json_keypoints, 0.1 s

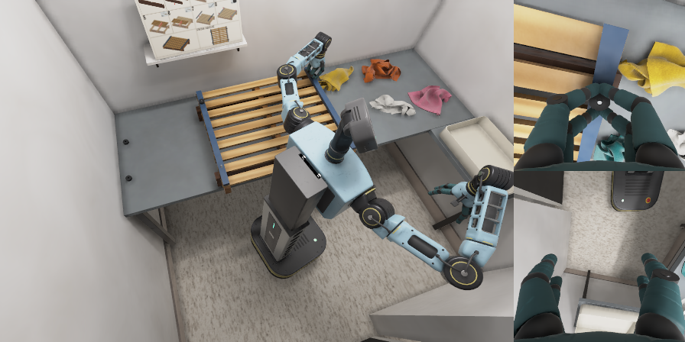R 362 -349 315, 0 0 -100, 0 100 0, 112, tips 19 -66 131, 19 66 131, -19 66 131, -19 -66 131. L 484 581 154, 0 0 -100, 100 -4 0, 0, tips 19 6 128, 19 -5 128, -19 -5 128, -19 6 129. Base. Camera -455 -266 1245, 26 39 -88, 85 -53 2
{"right": {"points": [362.1, -348.8, 435.5, 362.5, -414.5, 315.4, 362.5, -282.8, 315.5], "thumb": [18.6, -65.9, 131.2], "index": [18.6, 65.7, 131.2], "middle": [-18.6, 65.7, 131.2], "ring": [-18.6, -65.7, 131.2]}, "left": {"points": [484.0, 581.6, 274.2, 493.7, 580.9, 154.2, 473.7, 581.7, 154.2], "thumb": [19.0, 5.6, 128.0], "index": [18.6, -5.3, 128.4], "middle": [-18.6, -5.3, 128.0], "ring": [-18.6, 6.2, 128.8]}, "base": [0.0, 0.0, 0.000]}

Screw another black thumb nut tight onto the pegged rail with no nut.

{"right": {"points": [362.0, -349.2, 435.4, 362.3, -414.8, 315.3, 362.3, -283.1, 315.5]}, "left": {"points": [483.8, 582.1, 275.4, 493.3, 580.4, 155.3, 473.5, 583.2, 155.4], "thumb": [19.0, -1.4, 125.0], "index": [18.6, 9.2, 120.7], "middle": [-18.6, 8.6, 120.8], "ring": [-18.6, -8.8, 120.8]}, "base": [0.1, -0.2, 0.000]}
